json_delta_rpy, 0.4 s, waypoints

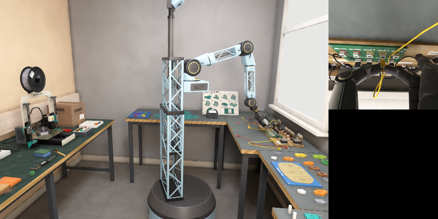R 766 -82 63, 61 -19 -77, 31 95 1, 6, tips 0 -17 159, 30 94 177, 0 12 161, -30 94 177. Base. Camera -506 -1774 635, 19 96 -21, 98 -19 0

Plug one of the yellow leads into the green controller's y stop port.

{"arm": {"position": {"x": -1.2, "y": -0.4, "z": -2.4}, "rotation": {"roll": 0.4, "pitch": -0.6, "yaw": 1.5}, "grip": 0.00, "thumb": {"thumb_x": 0.0, "thumb_y": 10.1, "thumb_z": -6.8}, "index": {"index_x": 0.0, "index_y": 0.2, "index_z": 0.0}, "middle": {"middle_x": 0.0, "middle_y": -15.0, "middle_z": -9.1}, "ring": {"ring_x": 0.0, "ring_y": -0.3, "ring_z": 0.1}}}
